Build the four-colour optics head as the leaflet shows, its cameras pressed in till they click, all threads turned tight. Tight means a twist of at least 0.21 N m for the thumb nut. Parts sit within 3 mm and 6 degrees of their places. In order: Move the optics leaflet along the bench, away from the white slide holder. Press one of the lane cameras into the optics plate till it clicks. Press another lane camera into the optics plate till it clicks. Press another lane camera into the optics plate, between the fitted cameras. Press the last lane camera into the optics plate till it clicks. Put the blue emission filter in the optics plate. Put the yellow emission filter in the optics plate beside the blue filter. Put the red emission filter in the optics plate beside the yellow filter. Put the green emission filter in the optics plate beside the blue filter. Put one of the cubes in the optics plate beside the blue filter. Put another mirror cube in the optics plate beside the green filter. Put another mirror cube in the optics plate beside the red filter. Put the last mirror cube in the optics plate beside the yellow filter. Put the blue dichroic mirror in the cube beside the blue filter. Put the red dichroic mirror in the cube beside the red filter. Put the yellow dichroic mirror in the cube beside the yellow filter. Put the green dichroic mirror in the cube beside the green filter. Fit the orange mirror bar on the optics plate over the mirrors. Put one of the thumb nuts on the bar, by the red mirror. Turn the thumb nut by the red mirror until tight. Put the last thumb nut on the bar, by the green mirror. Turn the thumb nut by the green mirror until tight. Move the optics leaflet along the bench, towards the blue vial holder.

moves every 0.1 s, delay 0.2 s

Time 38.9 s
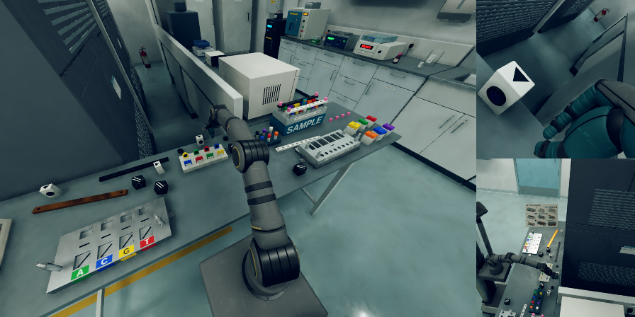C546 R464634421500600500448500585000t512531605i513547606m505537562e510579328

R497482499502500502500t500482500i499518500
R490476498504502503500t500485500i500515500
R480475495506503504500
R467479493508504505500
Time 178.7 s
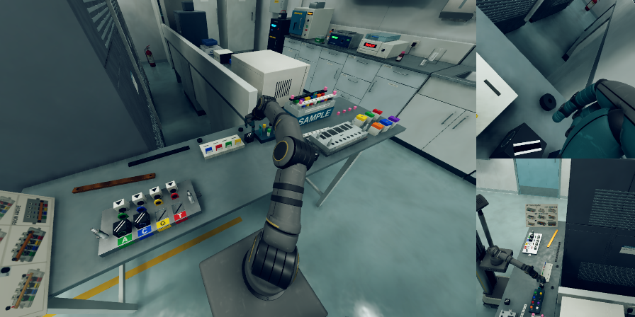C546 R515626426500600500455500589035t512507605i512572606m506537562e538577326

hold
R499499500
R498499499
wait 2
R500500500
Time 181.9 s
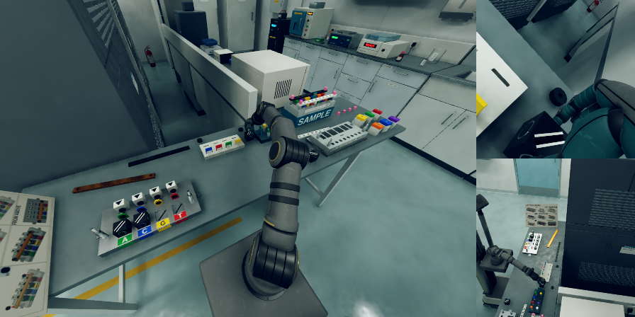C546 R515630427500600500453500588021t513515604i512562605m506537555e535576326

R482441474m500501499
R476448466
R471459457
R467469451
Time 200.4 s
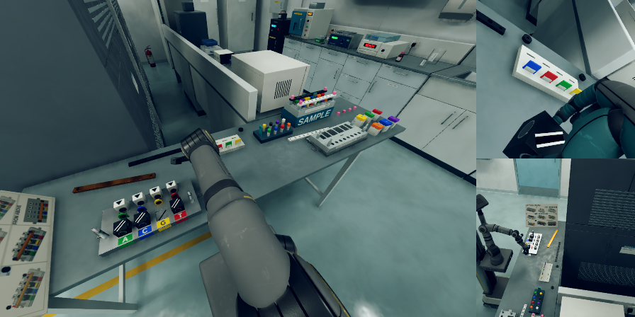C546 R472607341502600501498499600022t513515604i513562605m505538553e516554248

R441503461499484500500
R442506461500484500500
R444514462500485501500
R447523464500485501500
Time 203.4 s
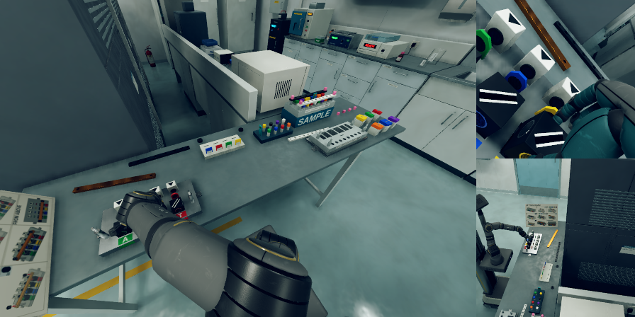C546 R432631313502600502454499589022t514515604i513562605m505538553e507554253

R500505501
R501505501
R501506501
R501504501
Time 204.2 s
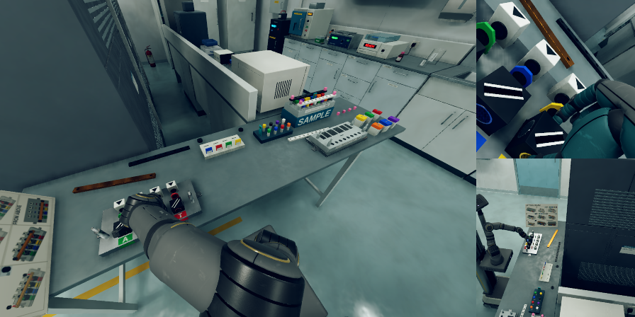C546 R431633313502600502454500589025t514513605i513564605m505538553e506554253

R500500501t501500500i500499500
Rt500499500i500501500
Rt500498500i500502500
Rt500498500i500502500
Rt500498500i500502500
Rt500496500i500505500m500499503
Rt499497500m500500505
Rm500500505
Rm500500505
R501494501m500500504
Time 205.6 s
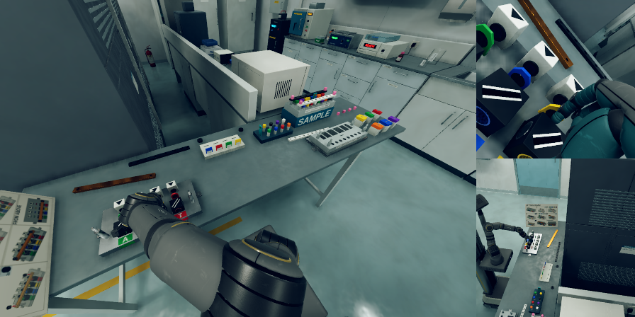C546 R432630313502600502454499589031t513509605i513569605m505537562e508553254

R518481545
R523486556502501501500t500505500i500494500
R526491562t500511500i500489500
R527495564502501501500t500512500i500488500
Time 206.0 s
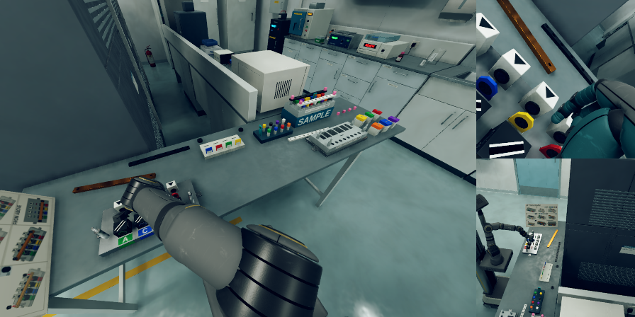C546 R435623323501600502454498589031t513509605i513569605m505536562e511551260

R526498564t500511500i500489500
R526499564t500504500i500495500e524495559
R526499564502501502500t500504500i500496500e536500569
R526501564t500502499i500497499
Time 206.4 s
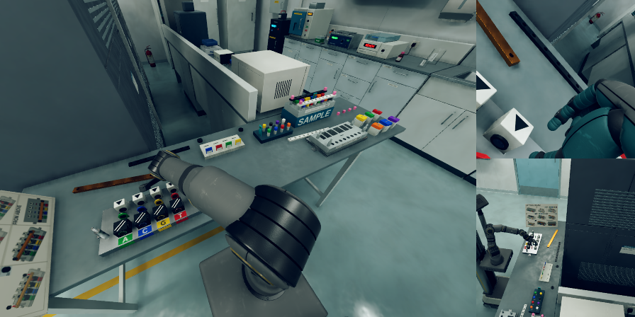C546 R445621347500600504455496589012t513522605i513556605m505536562e514549274

R526500565502501502500t500507498i500492498m500500499
R526500564502501502500t500501500i500499500m500500501
R526501563t500505499i500495499m500500499
R526502563502501501500t500499501i500503501m500500501
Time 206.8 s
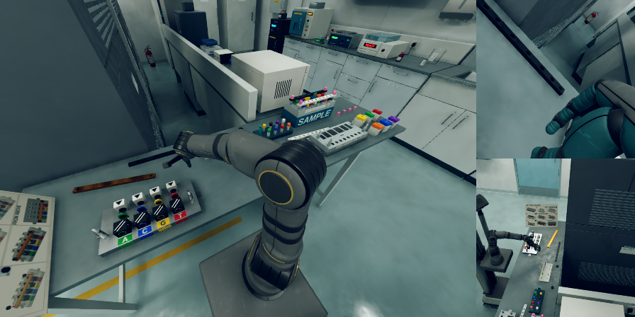C546 R451621365498600505456495589005t513526604i513551604m505536562e525551295

R526502562502500501500
R523503556502500501500e514522535
R519505546502500501500e511520529
R513505531e507515520
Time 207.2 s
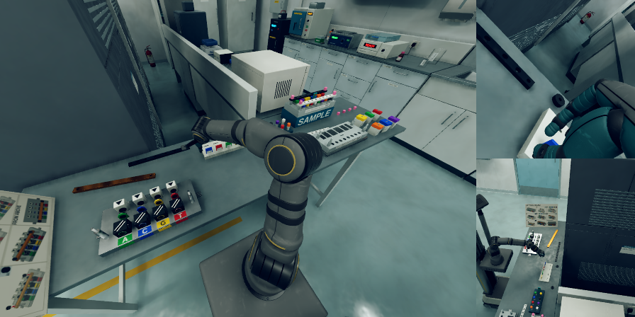C546 R459622386497600506456493590006t513526604i513553605m505536562e530558309

R508503517
hold
hold
hold
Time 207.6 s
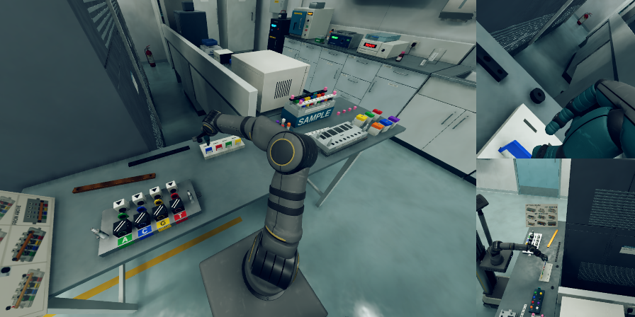C546 R464623396496600508456492590007t513525605i513553605m505536563e531562314

hold
hold
hold
R499499499
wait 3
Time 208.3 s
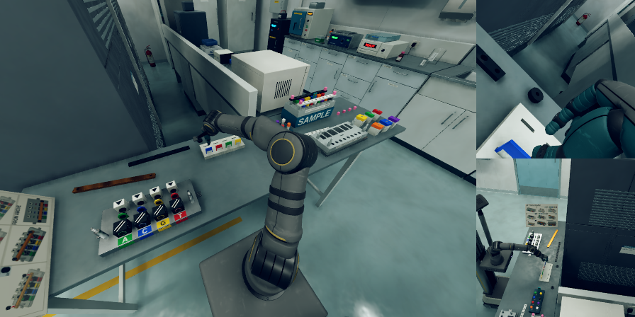C546 R463623396496600508456491590007t513525605i513553605m505536563e531562314

hold
R500508500
R499516500500499501500
R499522500
R500523501t500504500i500498500
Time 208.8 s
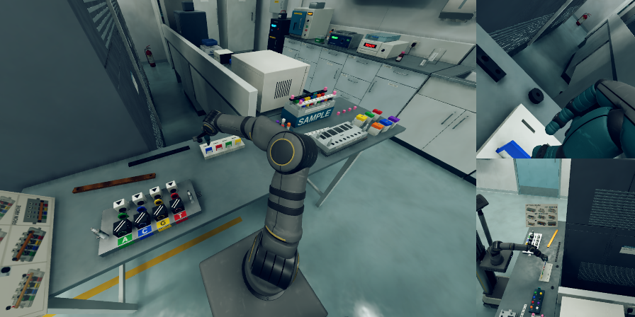C546 R463625396496600508456491589007t513525605i513553605m505536563e531562314

R500522500500499500500t500506500i500496500
R501519500i500496500
R500513500t500505500i500495500
Rt499505500i500495500
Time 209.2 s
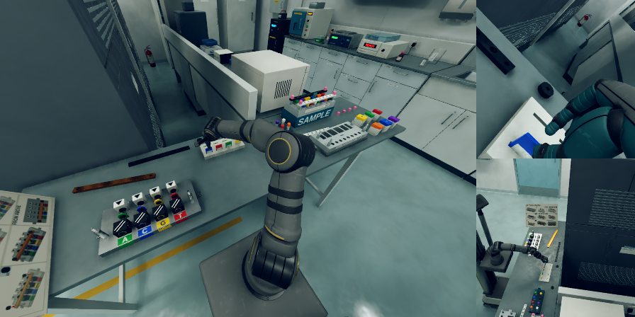C546 R463632396495600508455491589002t513529605i513551605m505536563e530563316

Rt499505500i500495500
Rt500505500i501495500
Rt501503499i501497499
Rt501507497i501493497m500500498
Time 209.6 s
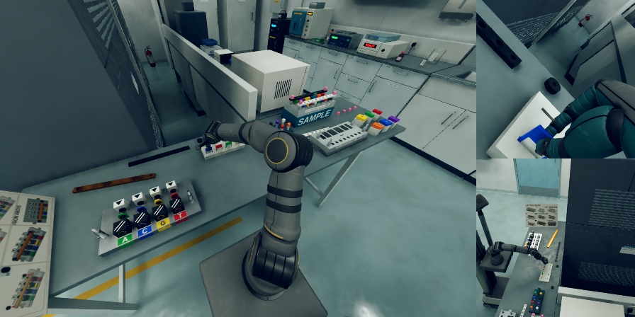C546 R463634396496600508455491589000t512533605i513547606m505536563e530563316

Ri501492496m500500497
Rt500512497i501491497
Rt501512497m500500497
R500498500m500500497
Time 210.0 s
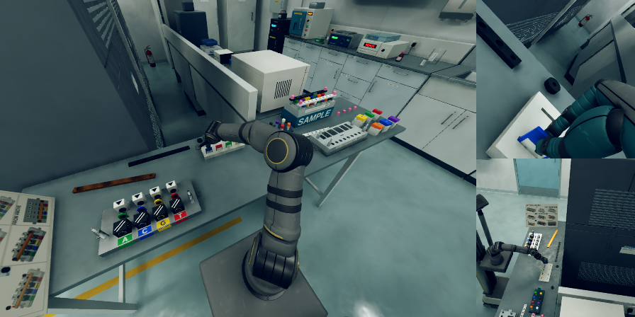C546 R463634396496600508455491589000t513533605i514545606m505536560e530563316

R500490500
R500479500
R498467497500497500500t501509497m500500497
R495459491500495500500e510495491
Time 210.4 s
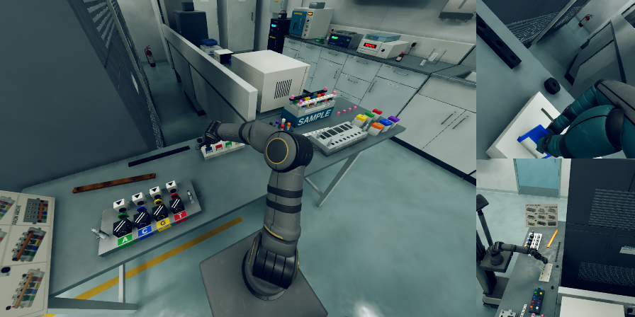C546 R463632396496600508455491589000t513535605i513546606m505536557e530563316

R488459477500491500500
R482463463500489500500
R475473451500487500500
R472482445500487500500
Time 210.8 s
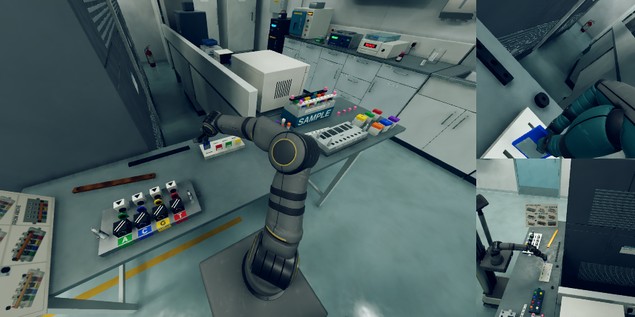C546 R460618390495600508448491585000t513535605i513546606m505537555e533560311

R470490442499487500500e501486476
R470495440499487500500e500489478
R469498440499487500500e500491481
R469499440499487499500
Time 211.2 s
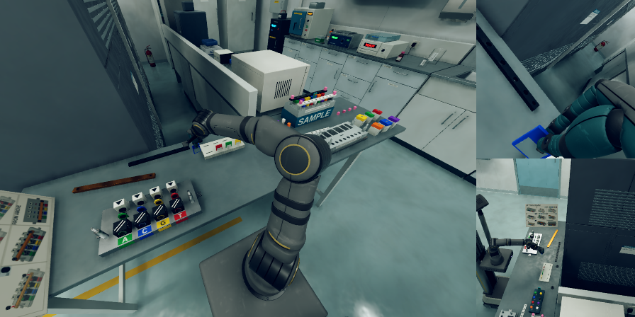C546 R451614371494600507436490576000t513535605i513546606m505537555e534555302

R469500440499487500500
R469500440499486500500
R470500440499486500500
R470500440499487500500
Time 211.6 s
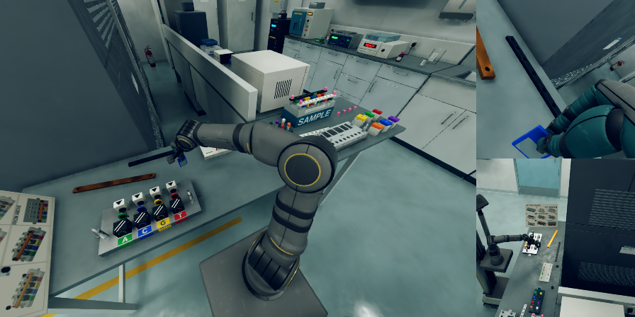C546 R440613351493600506425491566000t513535605i513546606m505537555e533552297

R470500440500487500500
R470501441500487500500
R470502441500486500500
R470503442499487500500
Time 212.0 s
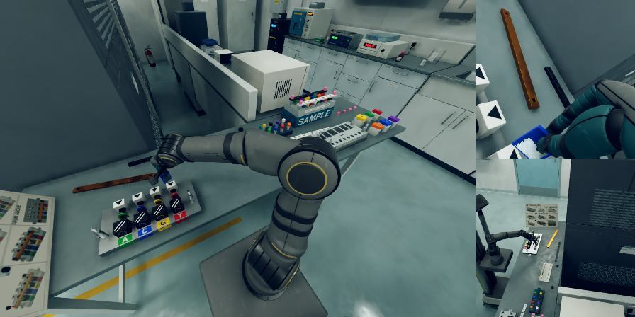C546 R430613331493600505416491554000t513535605i513546606m505537555e530551293

R471506444499487500500
R474509450499489500500
R482513463500491500500
R489515478500494500500
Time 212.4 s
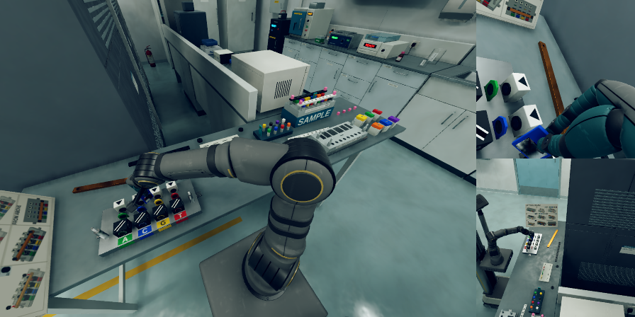C546 R422615314492600504410491542000t513535605i513546606m505537555e524550290

R495512490
hold
R500502500
hold
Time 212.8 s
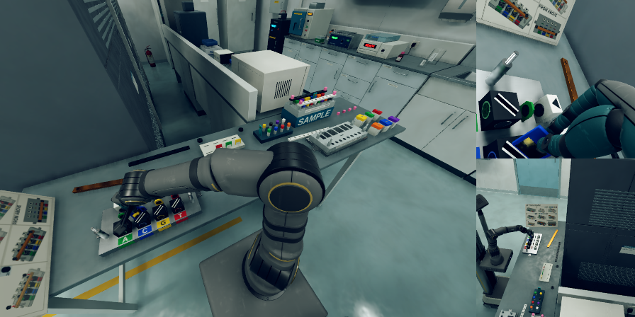C546 R418619306493600504407492536000t513535605i513546606m505537555e520549287

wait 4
R501500501
hold
hold
hold
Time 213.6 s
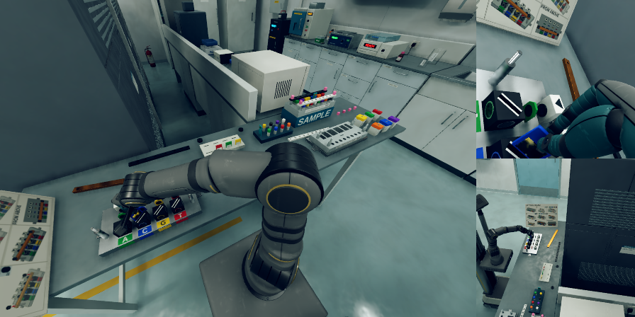C546 R418620306492600503407492536000t513535605i513546606m505537555e520549287

R501501501500499501500
R502501502500497503500
R502502502500497504500
R502502501
R501503501
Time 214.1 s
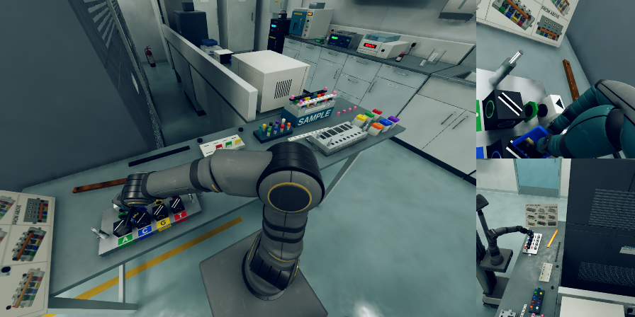C546 R418620306490599503407489534000t513535605i513546606m505537555e522549288

R501504500
R501504501
R500504501
R500504501
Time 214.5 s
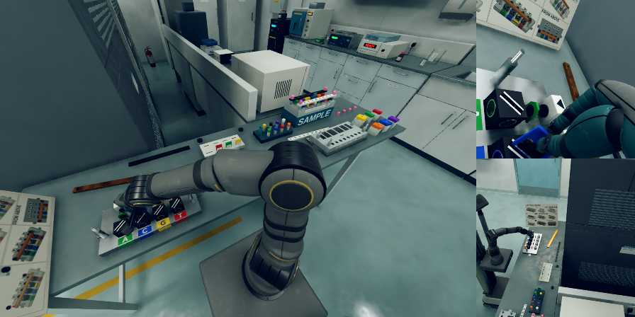C546 R419622306489599503406488533000t513535605i513546606m505537555e522549288

R500505501
R500506500
R501506501
R501506501
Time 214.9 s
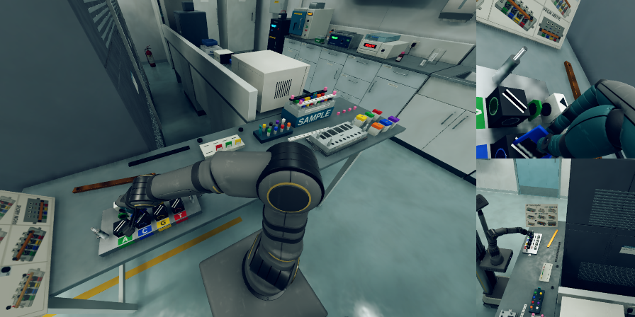C546 R418624306489599503407488533000t513535605i513546606m505537555e521549287

R501506501
R500506501
R500506501t503509497i502489496m500501499
R500506500
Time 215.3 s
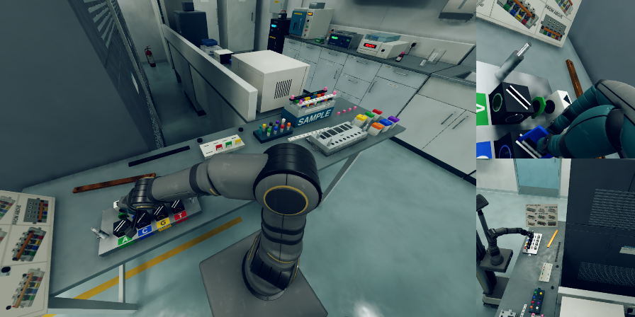C546 R419625306489599503407488533000t513535605i513546606m505537555e520549286

R501506500
R501506501
R500506501
R500505501
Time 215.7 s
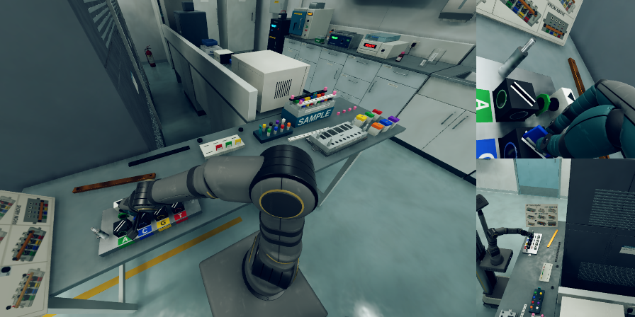C546 R419628306489599503406488533000t513534605i514545606m505538554e518549285

hold
hold
hold
hold
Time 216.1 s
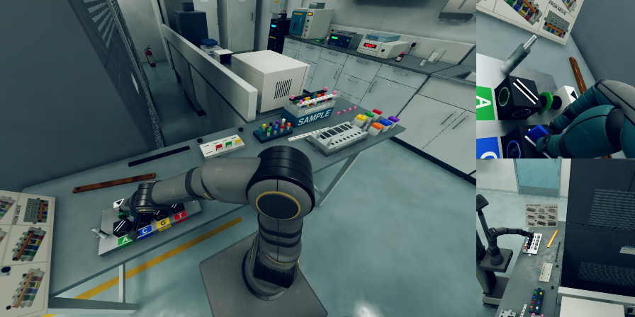C546 R418629306488599503407488533000t514534605i514546606m505538554e517549284

Rt501505499i501495499
R501500501t500501500i500500501
Rt500499500i500501500
Rt500498500i500501500
Rt500498500i499502500
Rt500498500i499504500
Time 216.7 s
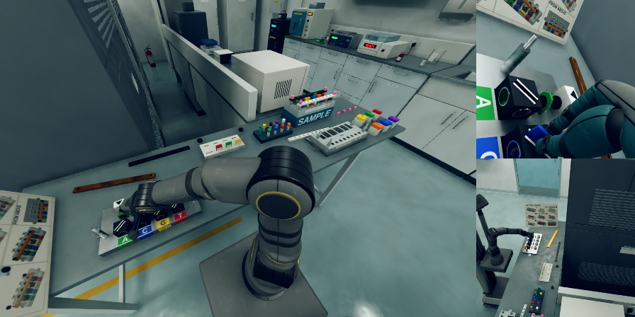C546 R418629306489599503406488533000t513531606i514546606m505537554e518549284

Rt500492499i499510499m500499503
Ri499512498m500500505
Rt499496499i499508498m500500505
Rt500499499i500502499
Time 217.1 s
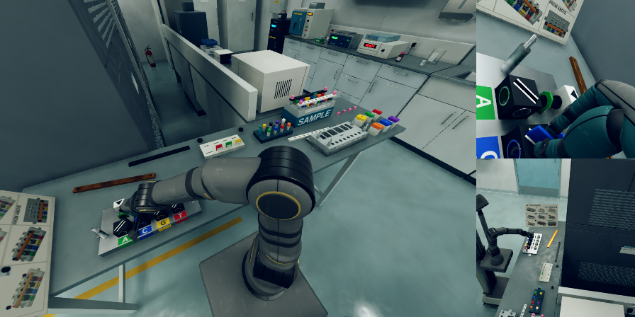C546 R419629306489599503406488533007t513525605i513553605m505537557e518549284

R500494500m500500502
R500486500t500501500i500497501m500500502
R503479506500501500500
R509477515500503500500m500500502
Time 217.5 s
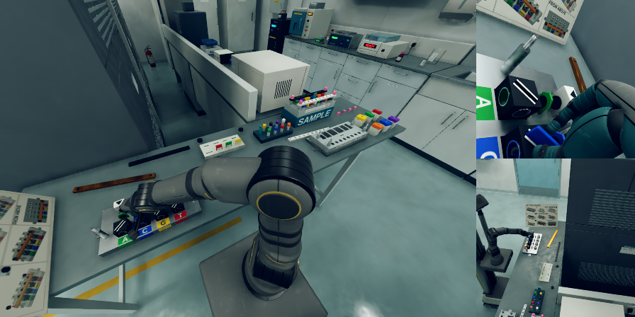C546 R419627306489599503407488533007t513526604i513554605m505537560e518549285

R517480528500507500500
R525486541500510500500
R531491551500512499500m500500501
R534496556500513499500
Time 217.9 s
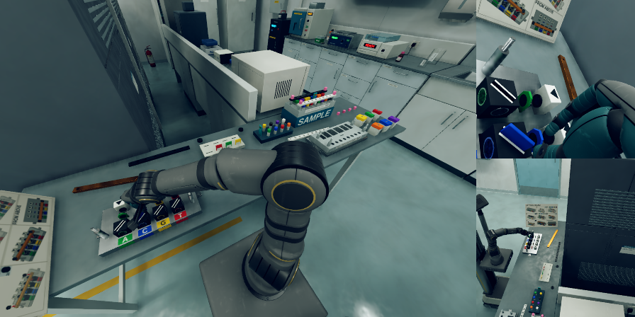C546 R423621313489599504409488539006t513526605i513553606m505537562e525549289

R536499558500513499500t500499500i500501500
R536501559500514499500
R536502559500514499500
R535502559500514499500
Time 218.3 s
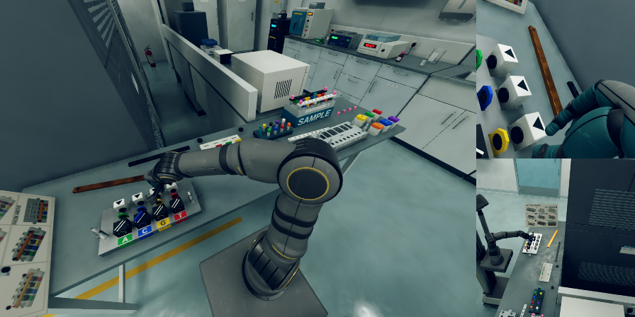C546 R434620332490599505416489552007t513526605i513553606m505537562e532551293

R535502558500513500500
R535502559500513500500
R536503558500514500500
R536503559500514499500
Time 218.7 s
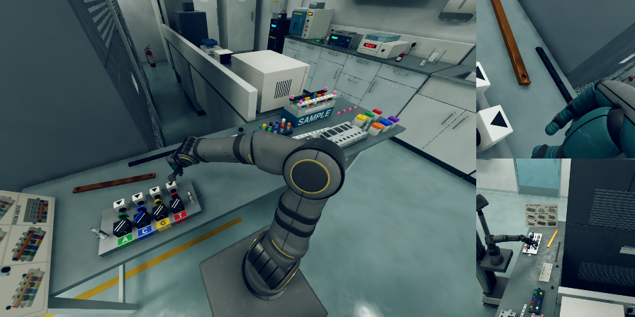C546 R445621351491599506425490565007t513525605i513553606m505537562e535553296

R535502558501514499500
R535502558501513499500
R535502558501514499500
R535502559500514499500
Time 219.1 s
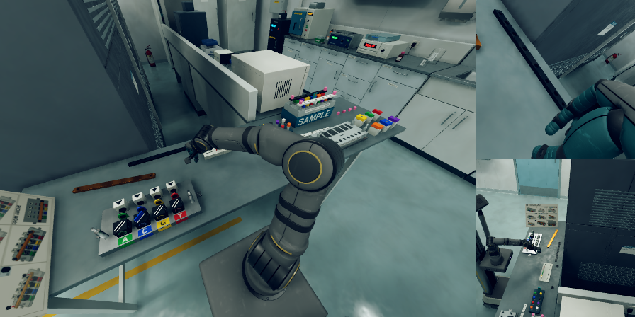C546 R457621371493600507436490576007t513525605i513553606m505537562e536555301

R535502558500514499500
R534502557500513500500e504517527
R531503551500512500500e504517525
R526502542500510500500
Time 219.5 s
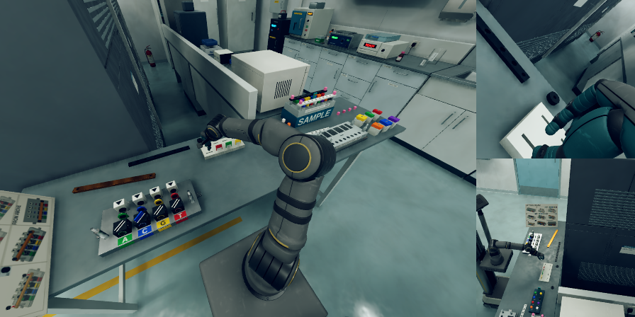C546 R469622393495600508450491586007t513525605i513553606m505537562e536559309

R518501529501507500500
R510500516
hold
hold
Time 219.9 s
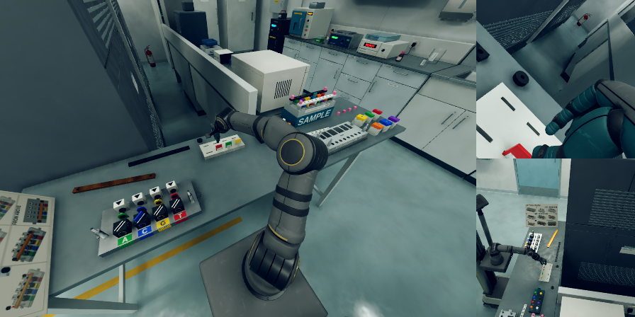C546 R475623402496600508456491589007t513525605i513553606m505537562e537563314

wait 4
R499499500
hold
hold
hold
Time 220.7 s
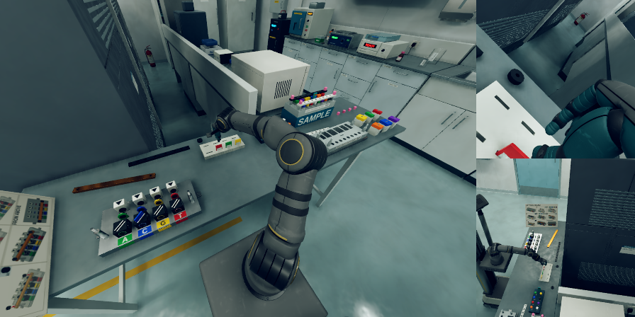C546 R475623402496600509456490589007t513525605i513553606m505537562e537563314

R501508500499500500500
R502516500
R502523500
R502524500500499499500t500503500i500496500
R501522500t500506500i501494500
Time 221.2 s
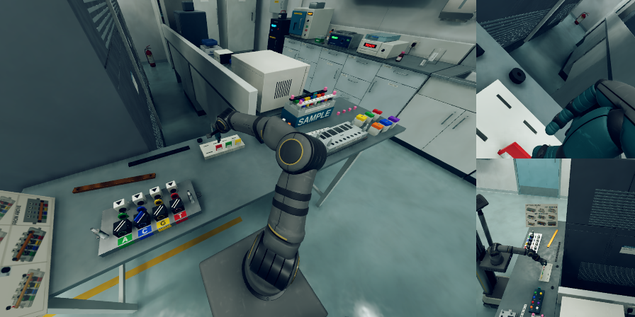C546 R475626402496600508456491590007t513525605i513553606m505537562e537564315

R500519499i501494500
R500513499t500505500i501493500
Rt500505500i501494500
Rt500505500i501494499
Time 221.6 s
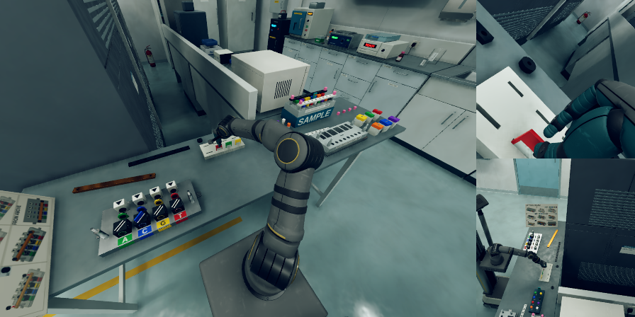C546 R475633402497600508456491589000t513530605i514548606m505537562e536565316

Rt500502500i500496499
Rt500505498i500493498m500500499
Rt500507497i501491497m500500497
hold
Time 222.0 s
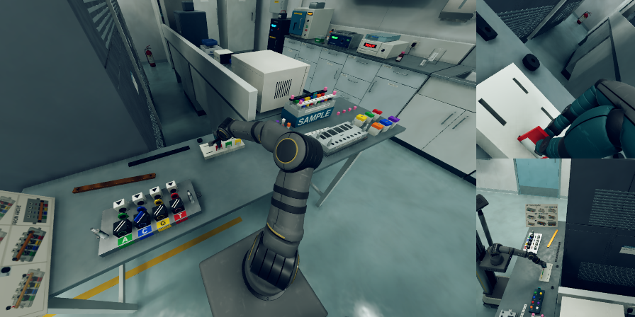C546 R475634402497600508456491589000t513532605i514545606m505537562e536565316

Rt501510497i502491497m500500497
Rt501509497m500500497
R500498501
R500489501
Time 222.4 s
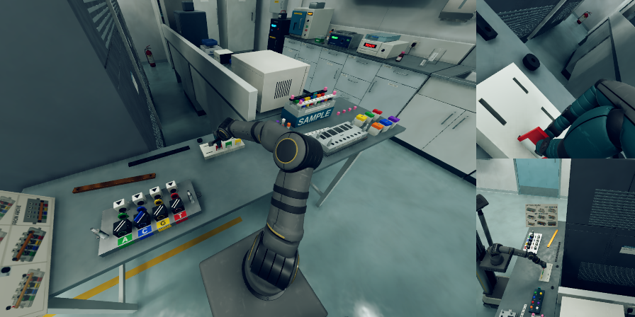C546 R475634402497600508456491589000t513532605i514544606m505537559e536565316

R500478499m500500497
R498467493499497500500
R494462484499493500500e511494488
R487465468499489500500e513490482
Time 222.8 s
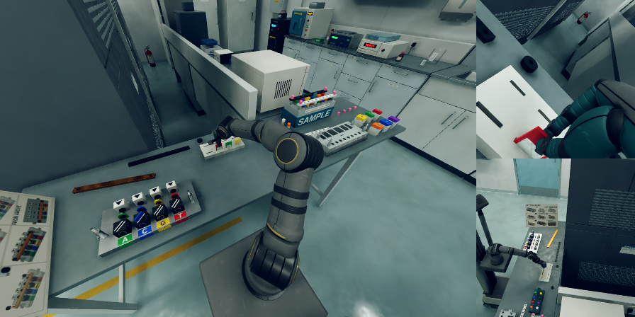C546 R475630402497600508456491589000t513532605i515544606m505537556e536564315

R481471453499486500500
R477480442499484500500
R475487436499484499500
R474493434498483499500
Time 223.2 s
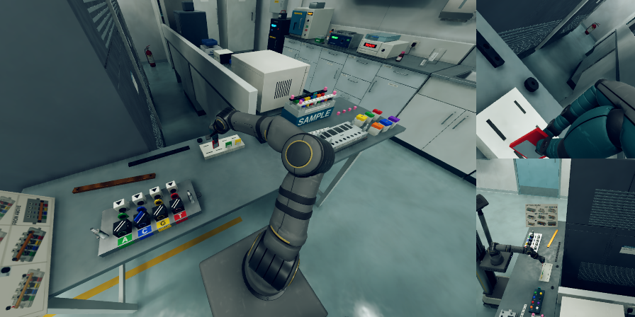C546 R470618388496600507443492582000t513532605i515544606m505537555e540559307

R473496433498483499500e511493476
R473497433498483499500e513497482
R473497433498483499500
R474497433498483499500
